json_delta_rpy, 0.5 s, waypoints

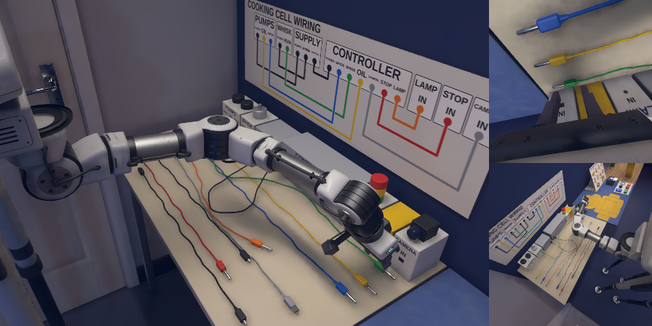R 807 -380 56, 47 -1 -88, 2 100 0, 40. Base. Camera 237 -749 715, 43 71 -56, 86 -52 0

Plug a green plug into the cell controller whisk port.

{"arm": {"position": {"x": 14.2, "y": -1.9, "z": -34.2}, "rotation": {"roll": 0.0, "pitch": 0.0, "yaw": 1.5}}, "base": {"forward": -0.1, "left": 0.0, "turn_left": 0.0}}
